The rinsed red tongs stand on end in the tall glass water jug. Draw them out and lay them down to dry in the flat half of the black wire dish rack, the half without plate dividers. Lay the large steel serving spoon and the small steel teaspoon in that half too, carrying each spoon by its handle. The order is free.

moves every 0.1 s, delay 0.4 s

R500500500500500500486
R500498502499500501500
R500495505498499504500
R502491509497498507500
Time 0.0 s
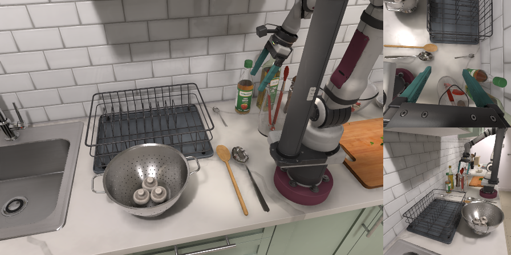C539 R551610448464593506490490599080

R504488513496498510500
R509486516495498513500
R515486517494498515500
R520488515493498516500
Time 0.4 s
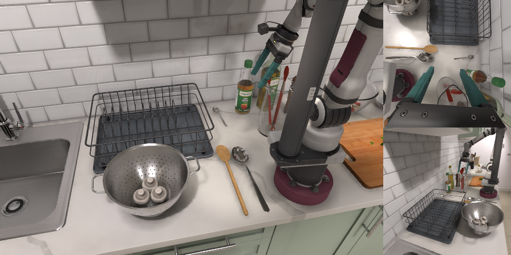C539 R551609449461592504489491599066

R524490513493498517500
R528492511494498518500
R531494510494498518500
R532497509493498518500
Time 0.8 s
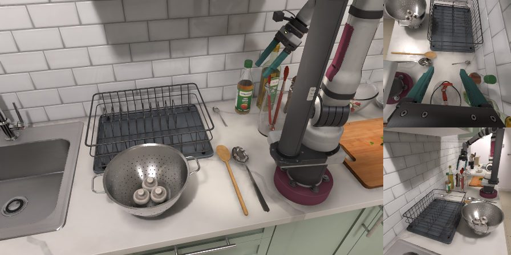C539 R556603456444583495487497599066

R533499507493497518500
R533501506494497517500
R532504506494498517500
R531509506494498518500
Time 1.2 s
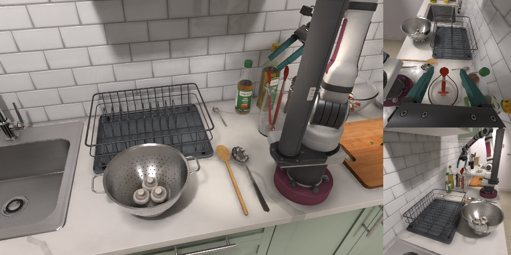C539 R568599460424564487484502599066

R529513506494498518500
R520515504495498516500
R508516501496499514500
R498513498497499509500
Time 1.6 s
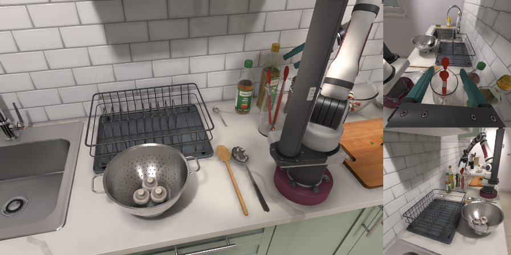C539 R582600463411541480480506598066

R492507497
R491502498
hold
hold
